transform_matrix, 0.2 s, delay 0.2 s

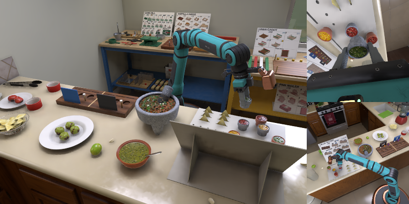R 377 678 165, -5 31 -95, -99 -13 0, 51. Base. Camera 1301 983 738, -60 -59 -54, -68 73 -5
matrix: 0.125 -0.991 -0.045 0.377 -0.942 -0.133 0.309 0.678 -0.312 0.004 -0.950 0.165; gripper: 0.051
base: 0.000 0.000 0.000

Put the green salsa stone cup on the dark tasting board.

matrix: 0.060 -0.998 -0.022 0.420 -0.951 -0.064 0.302 0.570 -0.302 0.003 -0.953 0.195; gripper: 0.041
